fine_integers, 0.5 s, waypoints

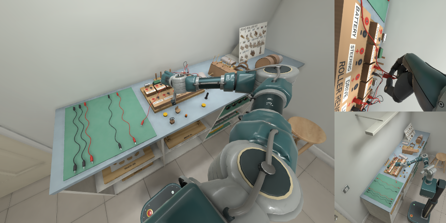R 591 -418 950, 45 -71 -54, 84 54 -1, 1, tips 18 35 106, 18 56 108, 6 45 65, -10 43 58, -22 41 53. Base. Head -36 52. Camera 114 -49 1397, 50 -36 -79, -58 -81 0
59091,-41805,95024,10560,19274,-5854,73,1796,3473,10607,1848,5625,10818,634,4467,6483,-1006,4252,5797,-2206,4102,5259,0,0,0,-6207,9005

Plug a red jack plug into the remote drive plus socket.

59369,-45200,90424,10728,19143,-5933,0,1833,3905,10404,1878,5220,10618,632,4478,6520,-1022,4268,5822,-2157,4127,5165,-19,-38,-3,-6216,9021
